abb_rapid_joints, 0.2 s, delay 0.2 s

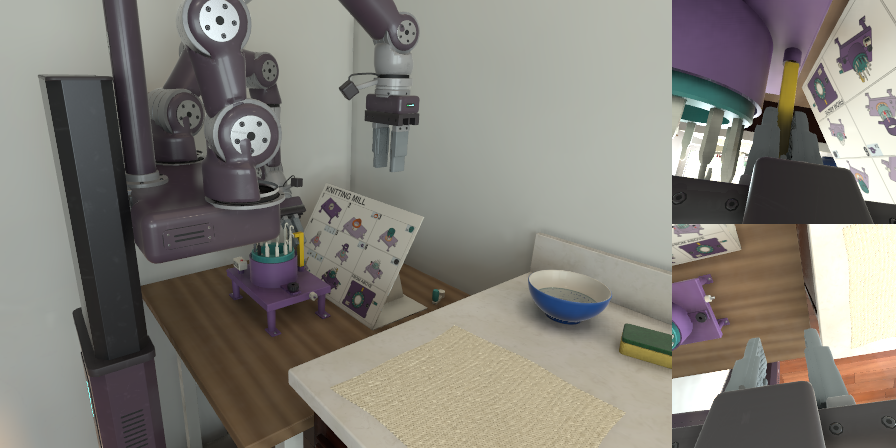R joints 10 -12 28 114 0 51 -10, 331 -233 437, -1 0 -100, 1 -100 0, 36. L joints 18 38 51 92 74 44 -1, 336 124 166, 1 -70 -72, 100 2 0, 13. Torso joints 864. Base. Camera -225 -871 599, 54 78 -32, 83 -56 1
T_ROB_R: MoveAbsJ [9.5,-12.3,27.8,113.8,0.3,50.9,-10.0], vmax, fine, tool0;
T_ROB_R: g_MoveTo 36.4;
T_ROB_L: MoveAbsJ [18.3,38.0,51.5,91.6,73.9,43.7,-1.5], vmax, fine, tool0;
T_ROB_L: g_MoveTo 12.9;
Set_torso [863.6];
Set_base [0.0,0.0,0.0];

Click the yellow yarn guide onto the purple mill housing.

T_ROB_R: MoveAbsJ [9.6,-12.3,27.9,113.9,0.3,50.7,-10.1], vmax, fine, tool0;
T_ROB_L: MoveAbsJ [18.4,37.7,51.1,92.0,73.4,43.7,-1.0], vmax, fine, tool0;
T_ROB_L: g_MoveTo 27.9;
Set_torso [864.4];
Set_base [0.2,0.1,0.0];
